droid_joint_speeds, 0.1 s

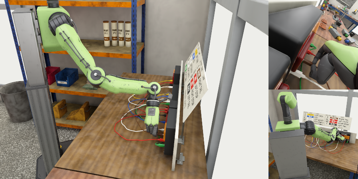R joints 23 42 53 -88 106, 416 -635 39, 9 -7 -99, -57 -82 1, 0, tips 17 39 107, 19 54 109, 7 45 63, -10 43 56. Torso joints 757. Base. Camera 21 -1395 697, 31 84 -44, 94 -35 0

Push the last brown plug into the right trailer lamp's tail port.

[0.09, -0.01, -0.11, 0.10, -0.05, 1.00, 0.000, 0.000, 0.000, 0.000, 0.000, 0.000, 0.000, 0.000, 0.000, 0.000, 0.000, 0.000, 0.000, 0.000, 0.000, 0.00]
